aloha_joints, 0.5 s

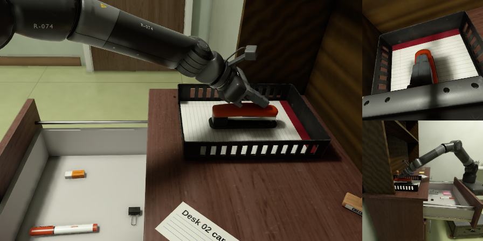R joints -24 49 -7 68 -61 23 -100, 907 221 310, 83 -12 -55, -15 -99 -1, 0. Camera 550 -349 720, 20 77 -60, 97 -22 4
[-0.422, 0.857, -0.125, 1.185, -1.068, 0.393, -1.739, 0.00]

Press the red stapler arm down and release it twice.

[-0.415, 0.890, -0.111, 1.189, -1.055, 0.393, -1.746, 0.00]
